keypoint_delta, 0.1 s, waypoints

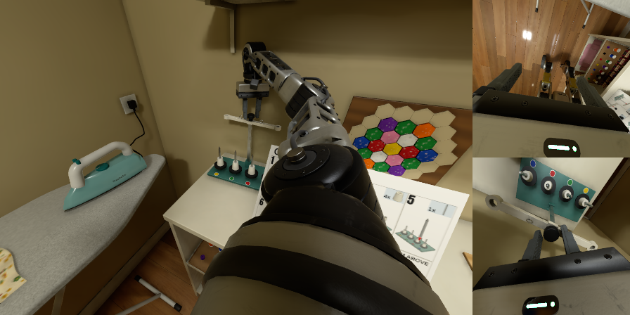R 58 265 658, 0 100 0, -98 0 -20, 37. L -334 225 -98, 0 100 0, 41 0 91, 110. Base. Head -66 35. Camera 536, 0 58 81, 100 0 0

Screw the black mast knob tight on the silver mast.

R500500500500500499500500501 B500500500 E501500
